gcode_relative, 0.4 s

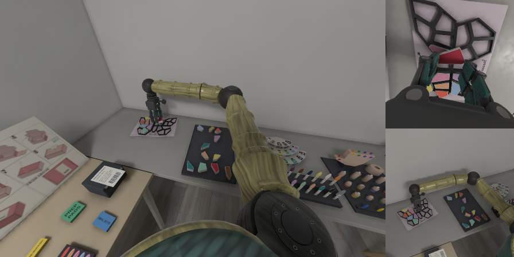R 876 -329 871, -1 -1 -100, -61 79 0, 54. Base. Head -39 39. Camera 118 -54 1386, 61 -49 -62, -62 -78 0

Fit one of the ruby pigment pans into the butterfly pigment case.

G91 G1 X86.4 Y47.8 Z-0.6 A0.2 B-0.1 C1.2 S44.8
